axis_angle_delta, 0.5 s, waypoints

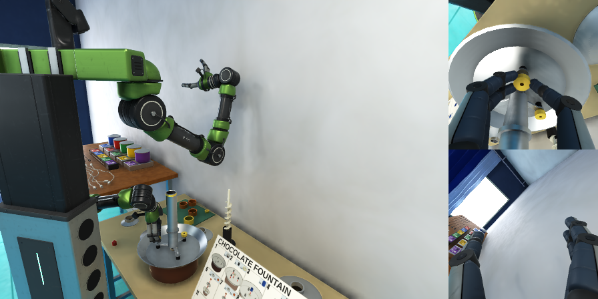R 566 -244 825, 62 73 29, 33 -58 75, 126, tips 0 -75 146, 12 74 147, -12 74 147. L 179 -197 146, 1 -13 -99, 98 18 -2, 18, tips 0 18 145, 12 -17 147, -12 -18 147. Base. Camera -674 -650 810, 94 18 -28, 20 -98 2

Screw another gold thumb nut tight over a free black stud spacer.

right position: 0.0 0.0 0.0; index: 0.0 0.0 0.0; middle: 0.0 0.0 0.0
left position: 0.0 0.0 -1.1; gripper: 0.3; thumb: 0.0 -0.9 -0.3; index: 0.0 0.8 -0.3; middle: 0.0 1.1 -0.4
base: 0.0 0.0 0.0
